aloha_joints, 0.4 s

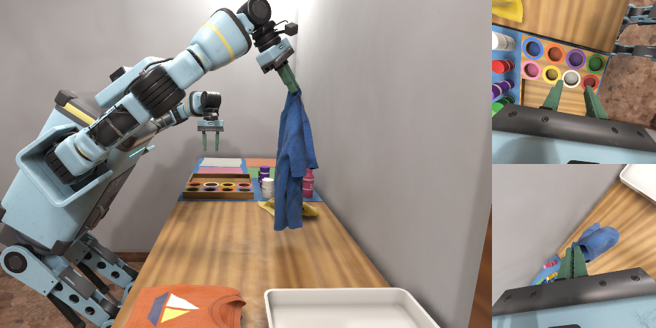R joints 159 21 -81 47 -90 96 -115, 672 -213 466, 54 11 -83, -47 -78 -41, 3. L joints 152 69 -94 122 115 -97 -33, 405 296 207, 1 -14 -99, -100 -2 0, 40. Torso joints 306. Base. Camera 529 -1118 455, 2 98 -22, 100 -2 2
[2.659, 1.199, -1.642, 2.124, 2.015, -1.693, -0.578, 0.37, 2.766, 0.359, -1.413, 0.816, -1.567, 1.670, -2.011, 0.03, 0.306, 0.000, 0.000, 0.000]

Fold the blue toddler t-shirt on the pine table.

[2.659, 1.199, -1.642, 2.124, 2.015, -1.693, -0.578, 0.37, 2.748, 0.368, -1.451, 0.851, -1.641, 1.590, -2.232, 0.00, 0.306, 0.000, 0.000, 0.000]
